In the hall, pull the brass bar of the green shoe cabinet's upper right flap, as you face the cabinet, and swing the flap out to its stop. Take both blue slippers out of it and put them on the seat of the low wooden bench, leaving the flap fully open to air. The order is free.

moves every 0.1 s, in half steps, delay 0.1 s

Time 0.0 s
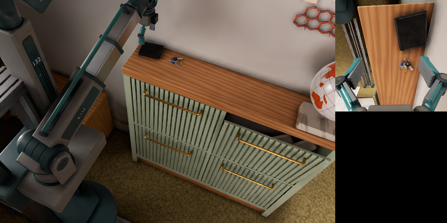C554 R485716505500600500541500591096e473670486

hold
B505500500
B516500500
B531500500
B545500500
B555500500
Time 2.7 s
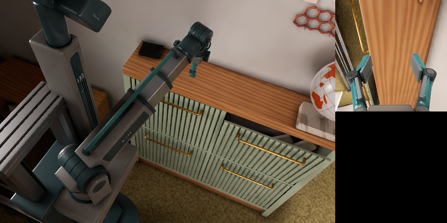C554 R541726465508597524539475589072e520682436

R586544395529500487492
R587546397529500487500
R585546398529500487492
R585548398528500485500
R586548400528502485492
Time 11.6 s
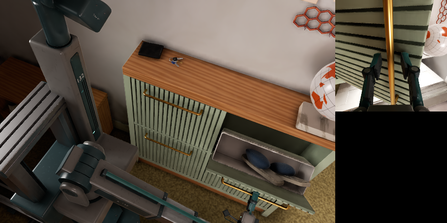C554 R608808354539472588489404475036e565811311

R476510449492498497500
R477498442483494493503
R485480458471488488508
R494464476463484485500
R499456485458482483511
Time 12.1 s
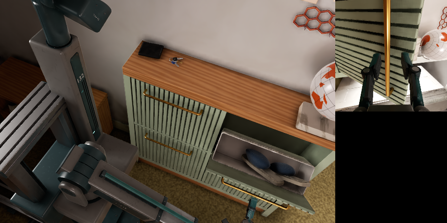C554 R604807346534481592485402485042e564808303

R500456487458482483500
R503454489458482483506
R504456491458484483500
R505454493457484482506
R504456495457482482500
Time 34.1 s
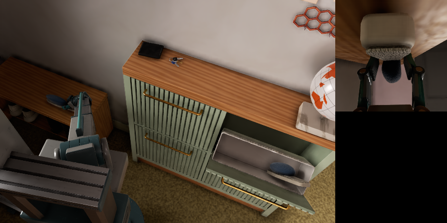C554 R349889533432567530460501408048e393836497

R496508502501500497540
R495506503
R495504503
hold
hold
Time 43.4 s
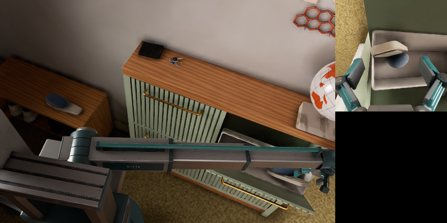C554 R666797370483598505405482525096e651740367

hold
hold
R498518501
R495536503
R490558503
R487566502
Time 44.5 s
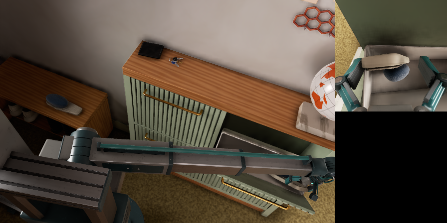C554 R660812366483599505405483526096e646753365

R455524500
R448532522
R444546540499502507500
R467548550
R489542548
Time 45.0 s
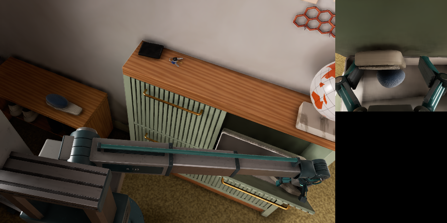C554 R652819369485599504404484525096e637759365

R495530534
hold
hold
hold
hold
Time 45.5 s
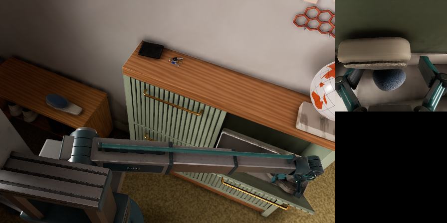C554 R651823374484599504405483525096e636764371

R505508511499498503500
R510516520496494505500
R514522527494492505500
R512520523495492503500
R508514516
R504506507498498501500
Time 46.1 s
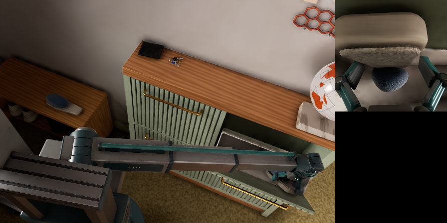C554 R653826378481598501404482522096e639767376

hold
R500500500500500500460
R500500500500500500460
R500500500500500500460
hold
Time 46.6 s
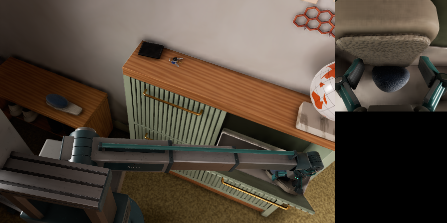C554 R653827379481598500404481521095e640768377

R500500500500500500460
R497502499501500502490
R496500497501500502490
R495486491501500502490
R492464480500498500490
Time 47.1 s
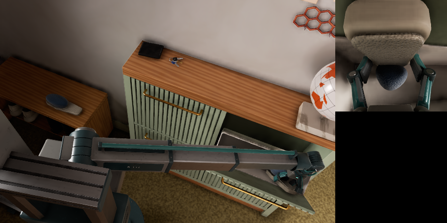C554 R654826379481598500404481522069e640767377

R484434461498500501490
R477410447500500500490
R472398436500500500490
R465388432502500499490
R456382440504498498490
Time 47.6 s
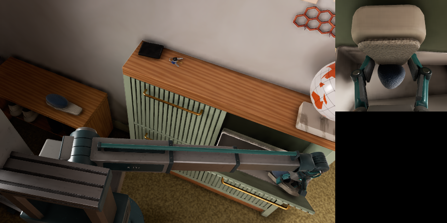C554 R650814371481598500404481521062e636755370

R443384459506496499490
R430390491510496497490
R416394516515494494490
R408398536517494494490
R405400542519492493490
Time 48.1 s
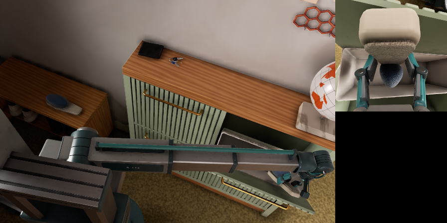C554 R638789364483598504403482518053e623734362

R406400544519492493490
R407400543519492493490
R411408541517494494490
R423420535515494494490
R449446524
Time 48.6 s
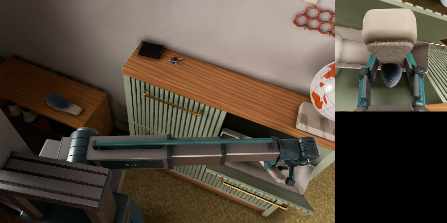C554 R618768373488598516402486511048e600716364

R474472511
hold
R500500500502500499500
hold
hold
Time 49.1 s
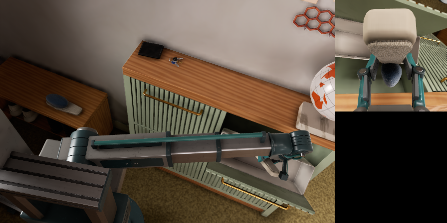C554 R611762376489597520401487509047e593710364

hold
R480478510506498499500
R458454519510496497500
R431426531515494494500
R414410539517494494500
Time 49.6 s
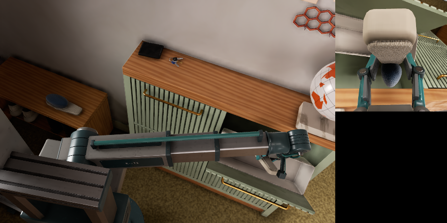C554 R607757377490597523401488507047e590708364

R406404546519494493500
R404402549519494493500
R403406552520492492500
R402410555520492492500
R401416562521492494500
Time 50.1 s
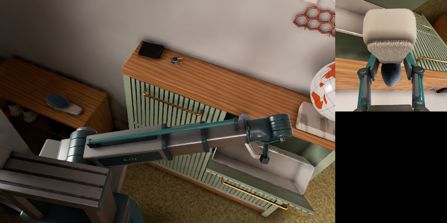C554 R588737387495593536400494501047e569693367

R398424568520492494500
R394436574520490494500
R392446578518490495500
R392454582519490497500
R390460583517490498500
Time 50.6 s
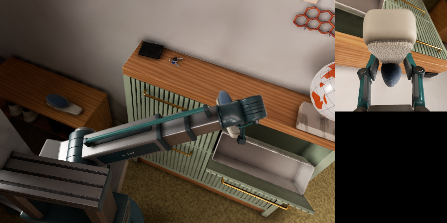C554 R565723403496588547400499494047e547684373

R388464584517488498500
R386468585517488498500
R386470585516486501500
R385472583514486502500
R385472583513484503500
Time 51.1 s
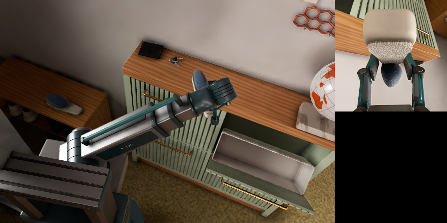C554 R541715421493582556401502485047e526681383

R385474583513484504500
R386478585512482505500
R387480587510482506500
R386482590508480507500
R386486590507480510500
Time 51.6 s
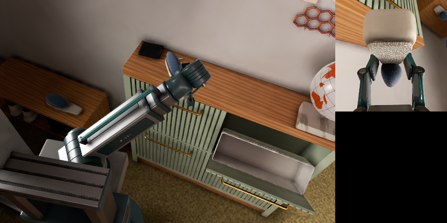C554 R516711439484578561404501473047e508680395

R386490590507480510500
R387492591505480511500
R387494591505480509500
R389498590505480509500
R389506590504480507500
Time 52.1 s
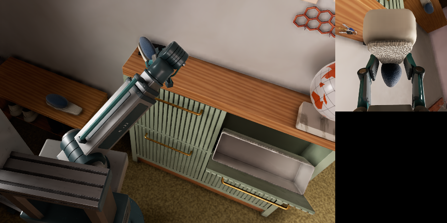C554 R492709458470575559409496459047e494681411

R388514589502480508500
R390526588499482507500
R393536584496482506500
R395550581496484505500
R396558578496484502500
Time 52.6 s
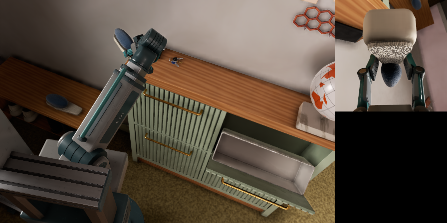C554 R468714477458573554416491447047e480685428

R398568572496486500500
R399574570496486500500
R400580564496488500500
R401584562496488500500
R403588556497488499500
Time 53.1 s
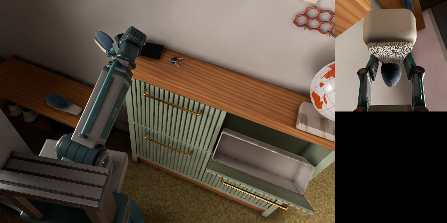C554 R446729492453575546422489439047e466695443

R405592555499490498500
R408596554499490498500
R411600554501490497500
R418604555502490499500
R423608555502490499500
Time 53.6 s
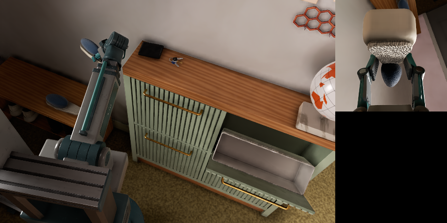C554 R426749503451577541427489433047e451710455

R428612557502488499500
R432612555502488499500
R440608553504488498500
R449596546
R466564531502494499500
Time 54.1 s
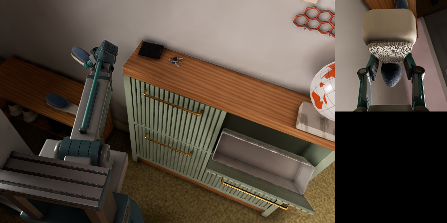C554 R411772515448576538433490427047e440728467

R484534517
hold
hold
hold
R489522510503498501500
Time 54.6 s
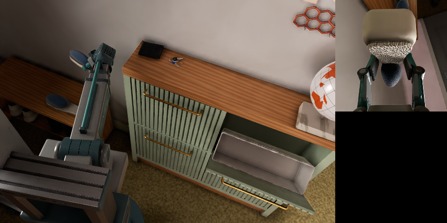C554 R407778518447577537434490426047e436735472

R475548522503496501500
R460580536504492503500
R451598545504492503500
R449610549505490502500
R449612549504490500500
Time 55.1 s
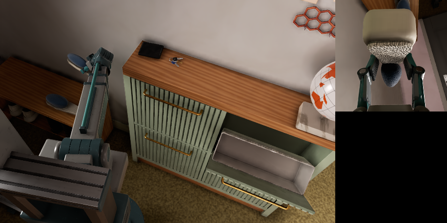C554 R401792524445575536437491423047e433745477

R449614549505490502500
R449614549505490502500
R448614547504490503500
R448614547504490503500
R449614549505490502500
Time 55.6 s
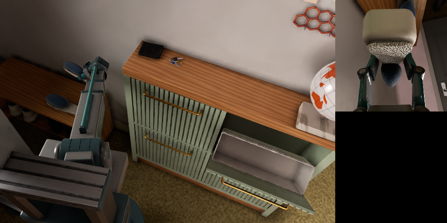C554 R389817535442574534443493418047e425766490

R449614549505490502500
R450616548505490502500
R450616548505490502500
R450616548506490504500
R450614548506492504500
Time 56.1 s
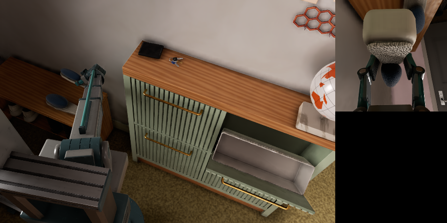C554 R378842545438572532450496414047e417789502

R450614548506492504500
R450616548505490502500
R449616549505490502500
R450614548504490503500
R453610544504492503500
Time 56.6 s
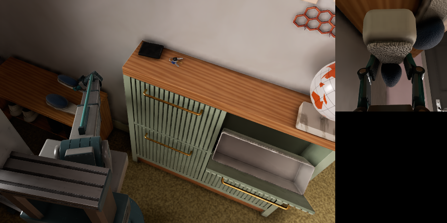C554 R367867556435570531456498410047e409814515

R459602539504492503500
R473586525
R485570514503498501500
R496556505
R498546501
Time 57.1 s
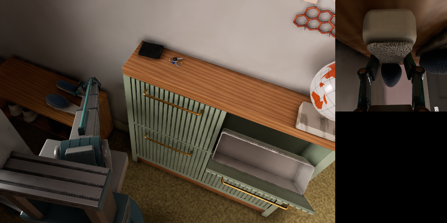C554 R360887562433568529460500408047e403834524

R500528500
hold
R502502499
hold
hold
R500500500500500500540
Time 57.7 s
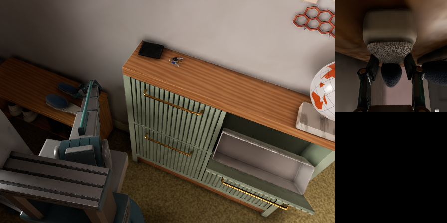C554 R360892562433568530460500408047e402840525

R500500500500500500540
R500500500500500500540
R500500500500500500540
R500500500500500500536
hold
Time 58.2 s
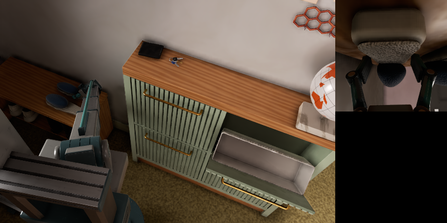C554 R360892562433568530460500408079e402840525

hold
hold
R511488495
R529468487
R538436478
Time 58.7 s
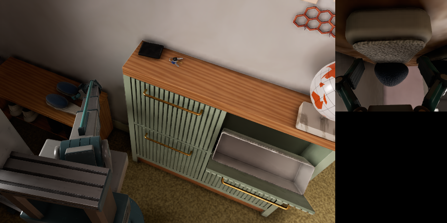C554 R361891562433568530460500408096e403840524

R534402474
R516380474
R501370475
R495380478
R494400483
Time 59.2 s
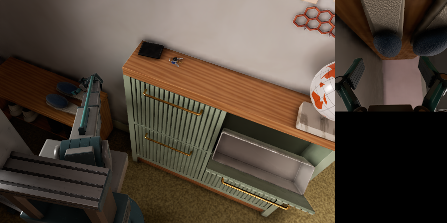C554 R366869556433568530460500408096e408821518

R495430489
R496464493
hold
hold
hold
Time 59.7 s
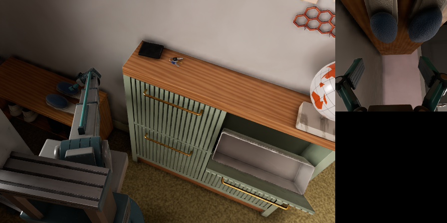C554 R365858554433568530460500408096e407808515

hold
hold
hold
hold
hold
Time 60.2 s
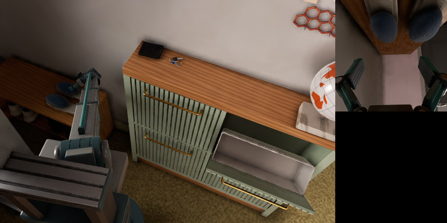C554 R365858554433568530460500408096e407808515

hold
hold
hold
hold
hold
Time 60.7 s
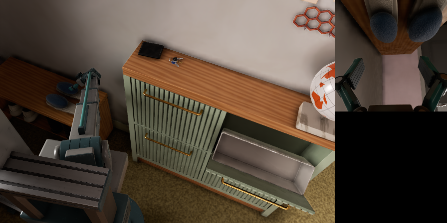C554 R365858554433568530460500408096e407808515

done
